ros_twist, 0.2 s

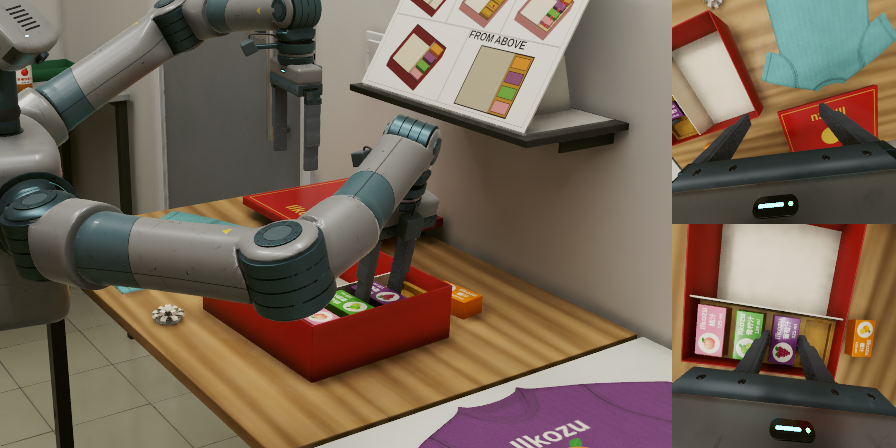R 547 -360 83, -4 24 -97, 98 20 1, 53. L 557 -7 212, 0 0 -100, 0 100 0, 128. Base. Camera -155 -1658 714, 41 85 -33, 90 -43 2

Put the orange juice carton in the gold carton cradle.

right_twist: {linear: {x: 0.002, y: 0.004, z: 0.071}, angular: {x: 0.00, y: 0.00, z: 0.00}}
right_gripper: {position: 0.053}
left_twist: {linear: {x: 0.000, y: 0.000, z: 0.000}, angular: {x: 0.00, y: 0.00, z: 0.00}}
left_gripper: {position: 0.128}
cmd_vel: {linear: {x: 0.000, y: 0.000}, angular: {z: 0.00}}
